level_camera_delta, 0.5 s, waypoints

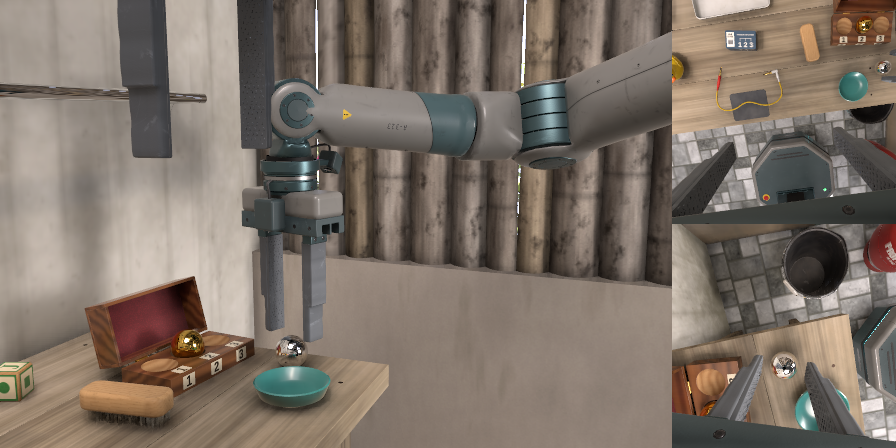R -54 251 800, 0 100 0, 74 0 -68, 56. L -91 13 499, 0 100 0, 37 0 93, 128. Camera 303, 0 16 99, 100 1 0

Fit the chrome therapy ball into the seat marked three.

R501525500500500500500 L500500500500500500500
